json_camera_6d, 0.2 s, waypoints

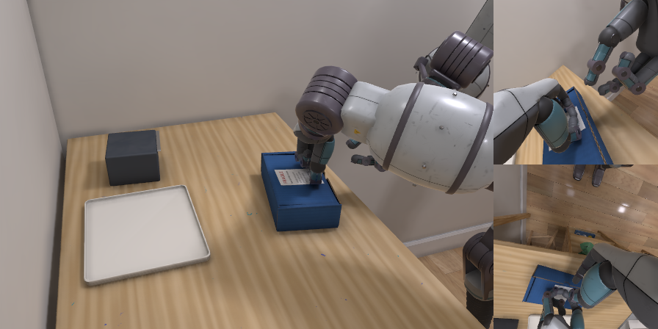R 228 -28 872, -95 31 10, 33 90 27, 3, tips 21 41 153, 24 75 155, 9 54 93. L 133 28 891, -2 85 52, 11 52 -85, 0, tips 24 -50 131, 28 -67 133, 9 -54 86. Base. Camera 1321, 1 -86 -50
{"right": {"position": [0.228, -0.028, 0.872], "rotation": [0.006, -0.292, 0.956, 0.325, 0.905, 0.274], "gripper": 0.003, "thumb": [0.021, 0.041, 0.153], "index": [0.024, 0.075, 0.155], "middle": [0.009, 0.054, 0.093]}, "left": {"position": [0.133, 0.028, 0.891], "rotation": [0.994, -0.041, 0.099, 0.106, 0.518, -0.849], "gripper": 0.000, "thumb": [0.024, -0.050, 0.131], "index": [0.028, -0.067, 0.133], "middle": [0.009, -0.054, 0.086]}, "base": [0.000, 0.000, 0.000]}

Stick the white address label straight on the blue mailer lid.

{"right": {"position": [0.228, -0.032, 0.872], "rotation": [0.005, -0.292, 0.956, 0.328, 0.904, 0.274], "gripper": 0.014, "thumb": [0.021, 0.032, 0.153], "index": [0.023, 0.084, 0.155], "middle": [0.009, 0.054, 0.093]}, "left": {"position": [0.134, 0.017, 0.883], "rotation": [0.994, -0.042, 0.098, 0.106, 0.516, -0.850], "gripper": 0.003, "thumb": [0.023, -0.036, 0.138], "index": [0.025, -0.080, 0.139], "middle": [0.009, -0.054, 0.089]}, "base": [0.000, 0.000, 0.000]}
